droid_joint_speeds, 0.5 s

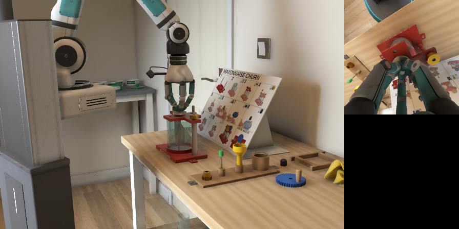R joints 34 6 135 1 39 -24, 361 -197 1019, 1 1 -100, 98 -19 1, 4, tips 0 -9 146, 10 -3 147, 6 9 146, -6 8 146, -9 -3 147. Torso joints 746. Base. Camera -539 -1160 1285, 65 73 -22, 74 -67 -3

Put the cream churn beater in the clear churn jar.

[0.00, 0.04, 0.00, 0.00, -0.04, 0.00, 1.00, 0.000, 0.000, 0.000, 0.000, 0.000, 0.000, 0.000, 0.000, 0.000, 0.000, 0.000, 0.000, 0.000, 0.000, 0.000, 0.000, 0.000, 0.000, 0.000]
